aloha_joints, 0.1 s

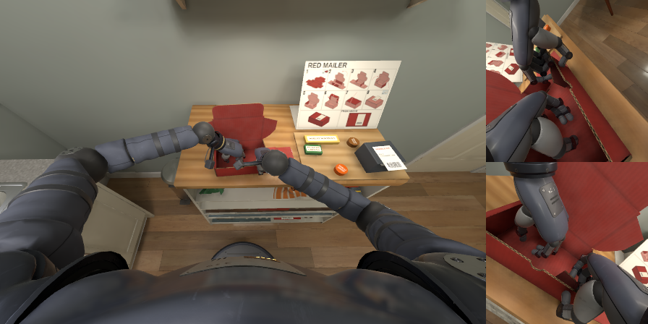R joints 30 27 -58 117 9 -87 57, 463 -66 921, 1 0 -100, 100 8 1, 11, tips 18 32 105, 16 74 107, 6 43 73, -10 40 66, -21 39 59. L joints 61 33 -85 93 71 -49 -30, 509 46 900, 17 11 -98, -9 99 10, 25, tips 15 -26 125, 23 -66 124, 7 -67 125, -10 -41 65, -22 -39 60. Torso joints 797. Base. Head 0 57. Camera 115 1 1495, 55 0 -84, 0 -100 0
[1.068, 0.571, -1.481, 1.626, 1.247, -0.853, -0.527, 0.26, 0.015, -0.026, 0.125, 0.023, -0.066, 0.124, 0.007, -0.067, 0.125, -0.010, -0.041, 0.065, -0.022, -0.039, 0.060, 0.515, 0.471, -1.004, 2.037, 0.155, -1.524, 1.000, 0.12, 0.018, 0.032, 0.105, 0.016, 0.074, 0.107, 0.006, 0.043, 0.073, -0.010, 0.040, 0.066, -0.021, 0.039, 0.059, 0.797, 0.000, 0.000, 0.000, -0.002, 0.998]

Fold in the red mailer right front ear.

[1.055, 0.553, -1.497, 1.594, 1.231, -0.850, -0.530, 0.42, 0.015, -0.026, 0.125, 0.027, -0.097, 0.126, 0.007, -0.067, 0.125, -0.010, -0.041, 0.065, -0.021, -0.039, 0.060, 0.516, 0.467, -1.005, 2.029, 0.159, -1.522, 0.998, 0.00, 0.020, 0.048, 0.096, 0.020, 0.053, 0.097, 0.006, 0.043, 0.071, -0.010, 0.040, 0.063, -0.020, 0.039, 0.057, 0.796, 0.000, 0.000, -0.001, -0.002, 0.997]
